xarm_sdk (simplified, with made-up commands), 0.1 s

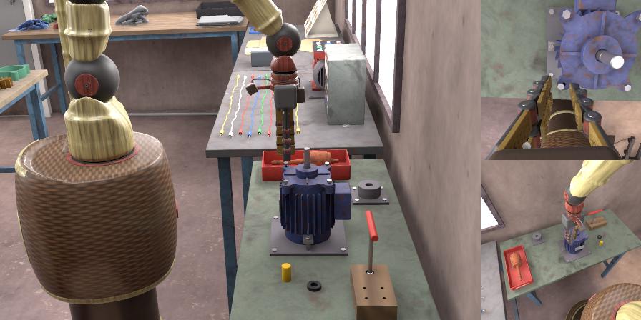R 487 -78 217, 0 0 -100, -18 -98 0, 26. Base. Camera 153 -1464 796, 14 91 -39, 98 -18 -5
arm.set_servo_cartesian([487.3, -78.1, 217.3, 179.9, 0.1, -10.3])
arm.set_gripper_position(167)
base.move(0.0, 0.0, 0.0)

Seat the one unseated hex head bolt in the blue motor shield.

arm.set_servo_cartesian([486.0, -78.0, 215.1, 179.9, 0.2, -19.2])
base.move(0.2, 0.0, 0.0)
